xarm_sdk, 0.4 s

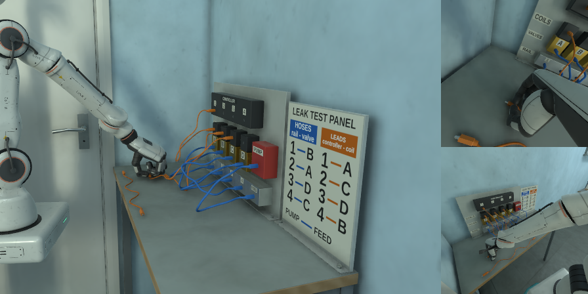R 456 332 -1, -4 23 -97, 99 14 -1, 0, tips 25 53 154, 26 76 156, 9 62 101, -14 57 90, -30 56 81. Base. Camera 545 -1131 436, 12 97 -21, 99 -12 2
arm.set_servo_cartesian([455.9, 331.7, -1.4, -179.5, -13.7, 97.9])
arm.set_gripper_position(0)
arm.move_thumb(24.8, 52.6, 154.1)
arm.move_index(26.3, 76.1, 156.5)
arm.move_middle(9.2, 61.6, 101.2)
arm.move_ring(-13.8, 57.1, 89.9)
arm.move_little(-30.1, 55.6, 80.9)
base.move(0.0, 0.0, 0.0)

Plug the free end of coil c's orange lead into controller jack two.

arm.move_thumb(28.8, 79.5, 138.1)
arm.move_index(32.3, 50.1, 138.5)
arm.move_middle(9.3, 61.7, 94.1)
arm.move_ring(-13.7, 58.1, 83.5)
arm.move_little(-29.7, 57.4, 75.6)
base.move(-0.1, 0.0, 0.0)
